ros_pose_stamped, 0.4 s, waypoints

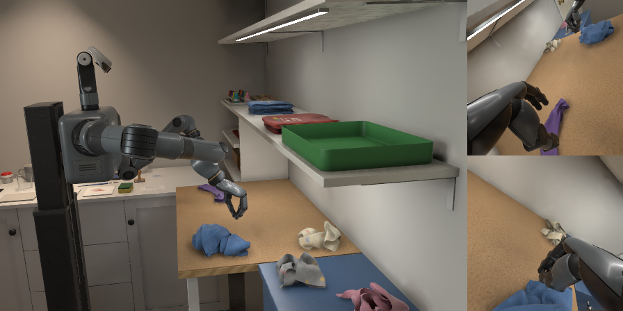R 546 -208 928, 0 1 -100, 97 -24 0, 0, tips 16 42 123, 24 52 125, 6 51 124, -13 52 121. L 475 295 987, 0 1 -100, -78 63 1, 60, tips 17 -9 123, 27 -85 125, 6 -85 124, -16 -85 121. Base. Camera 350 -1631 1463, 13 97 -22, 99 -15 -4
right_pose: {position: {x: 0.5464, y: -0.2077, z: 0.9280}, orientation: {x: -0.787, y: -0.617, z: -0.001, w: 0.004}}
right_gripper: {position: 0.0000}
right_thumb: {thumb_x: 0.0159, thumb_y: 0.0415, thumb_z: 0.1226}
right_index: {index_x: 0.0239, index_y: 0.0522, index_z: 0.1247}
right_middle: {middle_x: 0.0056, middle_y: 0.0512, middle_z: 0.1242}
right_ring: {ring_x: -0.0130, ring_y: 0.0516, ring_z: 0.1207}
left_pose: {position: {x: 0.4746, y: 0.2947, z: 0.9874}, orientation: {x: -0.430, y: 0.903, z: 0.006, w: 0.000}}
left_gripper: {position: 0.0599}
left_thumb: {thumb_x: 0.0166, thumb_y: -0.0086, thumb_z: 0.1234}
left_index: {index_x: 0.0270, index_y: -0.0849, index_z: 0.1247}
left_middle: {middle_x: 0.0056, middle_y: -0.0851, middle_z: 0.1245}
left_ring: {ring_x: -0.0160, ring_y: -0.0847, ring_z: 0.1211}
base: {forward: 0.0000, left: 0.0000, turn_left: 0.000}

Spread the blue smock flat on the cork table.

right_pose: {position: {x: 0.5486, y: -0.2198, z: 0.9228}, orientation: {x: -0.787, y: -0.617, z: -0.001, w: 0.004}}
right_gripper: {position: 0.0554}
right_thumb: {thumb_x: 0.0159, thumb_y: 0.0084, thumb_z: 0.1227}
right_index: {index_x: 0.0266, index_y: 0.0811, index_z: 0.1251}
right_middle: {middle_x: 0.0056, middle_y: 0.0835, middle_z: 0.1256}
right_ring: {ring_x: -0.0157, ring_y: 0.0805, ring_z: 0.1214}
left_gripper: {position: 0.0603}
left_thumb: {thumb_x: 0.0166, thumb_y: -0.0083, thumb_z: 0.1234}
left_index: {index_x: 0.0271, index_y: -0.0852, index_z: 0.1247}
left_middle: {middle_x: 0.0056, middle_y: -0.0853, middle_z: 0.1245}
left_ring: {ring_x: -0.0161, ring_y: -0.0849, ring_z: 0.1211}
base: {forward: 0.0001, left: 0.0000, turn_left: 0.000}
